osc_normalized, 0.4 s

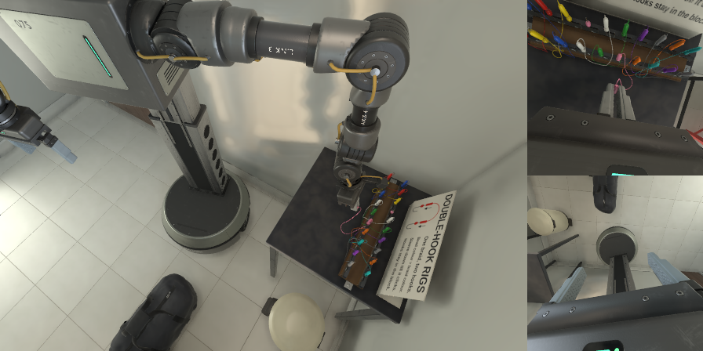R 313 -47 1188, 0 0 -100, 0 -100 0, 110. L 132 744 896, 11 35 -93, 96 -29 0, 7. Base. Camera 524 557 1689, -47 -15 -87, -25 97 -3

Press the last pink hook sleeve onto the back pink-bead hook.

[0.000, 0.000, 0.000, 0.000, 0.000, 0.000, -1.00, -0.186, 0.389, -0.014, 0.439, -0.128, -0.006, 0.92, 0.000, 0.000, 0.000]
